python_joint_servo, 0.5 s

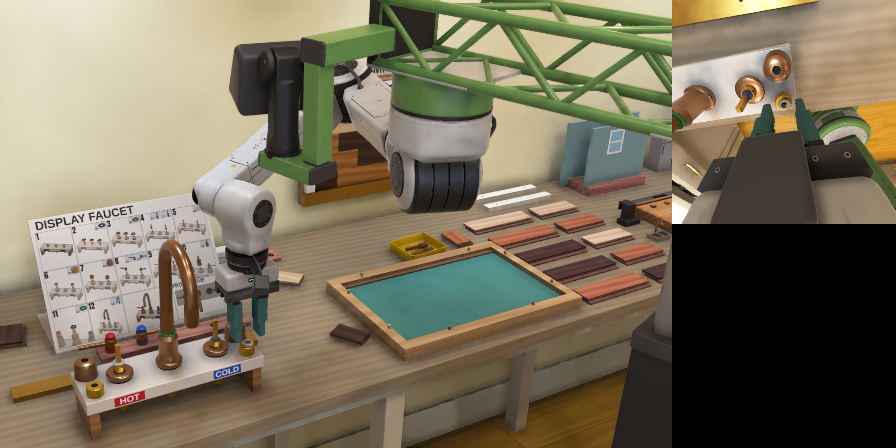R joints 35 95 -113 129 -101 69 -68, 603 118 911, 0 0 -100, -30 -95 0, 32. Torso joints 440. Base. Camera -320 948 1670, 60 -68 -41, -74 -67 3
arm.servo_j([0.613, 1.656, -1.964, 2.246, -1.761, 1.209, -1.187])
arm.gripper.move(0.032)
torso.move(0.440)
base.move(0.000, 0.000, 0.000)

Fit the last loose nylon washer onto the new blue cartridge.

arm.servo_j([0.607, 1.629, -1.996, 2.225, -1.791, 1.195, -1.191])
arm.gripper.move(0.013)
